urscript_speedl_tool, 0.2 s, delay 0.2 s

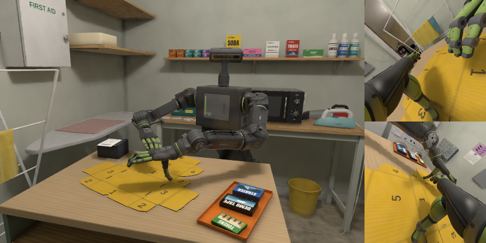R -121 391 1043, 14 94 -31, 38 -34 -86, 96, tips 15 -36 106, 21 130 107, 4 130 108, -13 131 104, -30 123 86. L -122 393 860, -42 90 -7, 89 43 13, 96, tips 15 37 106, 21 -130 107, 4 -130 108, -13 -131 105, -31 -125 83. Base. Camera 445, 0 21 98, 100 -1 0

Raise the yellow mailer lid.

speedl(in_tool([0.000, -0.020, 0.052, 0.00, 0.00, 0.00]), a=5) # right
rq_move(0) # right
set_thumb([0.000, 0.000, 0.000]) # right
set_index([0.000, 0.000, 0.000]) # right
set_middle([0.000, 0.000, 0.000]) # right
set_ring([0.000, 0.000, 0.000]) # right
set_little([0.000, 0.000, 0.000]) # right
speedl(in_tool([0.001, 0.019, 0.038, 0.00, 0.00, 0.00]), a=5) # left
rq_move(0) # left
set_thumb([0.000, 0.000, 0.000]) # left
set_index([0.000, 0.000, 0.000]) # left
set_middle([0.000, 0.000, 0.000]) # left
set_ring([0.000, 0.000, 0.000]) # left
set_little([0.000, 0.000, 0.000]) # left
set_base([0.000, 0.000, 0.00])
